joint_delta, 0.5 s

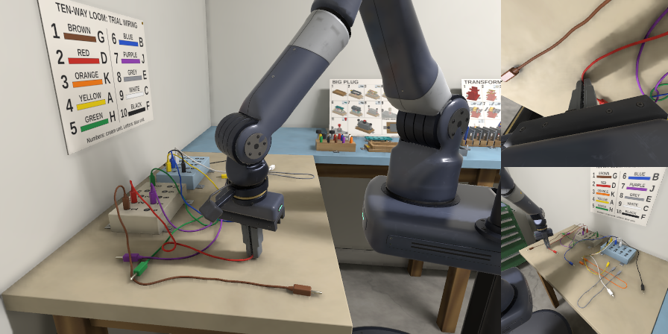R joints -47 46 90 -8 52 -32, 365 294 18, -2 -18 -98, 100 -10 0, 3. Torso joints 534. Base. Camera 193 771 349, 33 -89 -32, -94 -35 -1

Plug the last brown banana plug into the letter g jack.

R498501502501498501521 B500500500
